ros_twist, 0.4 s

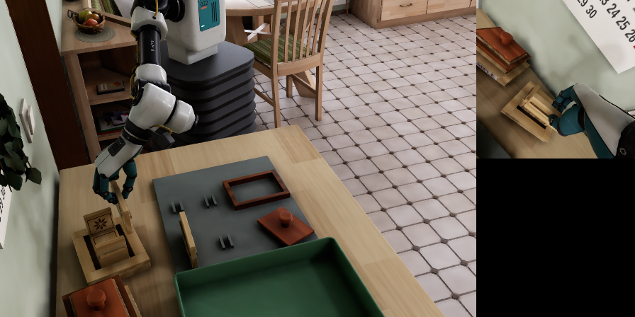R 469 -625 996, -8 0 -100, -23 -97 2, 7, tips 17 40 122, 22 63 124, 4 62 122, -10 40 66, -21 39 59. Base. Camera 1314 -1026 1679, -62 55 -56, 69 72 -5

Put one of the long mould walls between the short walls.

twist: {linear: {x: 0.002, y: 0.001, z: -0.087}, angular: {x: 0.02, y: -0.02, z: 0.07}}
gripper: {position: 0.000}
thumb: {thumb_x: 0.000, thumb_y: 0.000, thumb_z: 0.000}
index: {index_x: 0.000, index_y: 0.000, index_z: 0.000}
middle: {middle_x: 0.000, middle_y: 0.000, middle_z: 0.000}
ring: {ring_x: 0.000, ring_y: 0.000, ring_z: 0.000}
little: {little_x: 0.000, little_y: 0.000, little_z: 0.000}
cmd_vel: {linear: {x: 0.000, y: 0.000}, angular: {z: 0.000}}
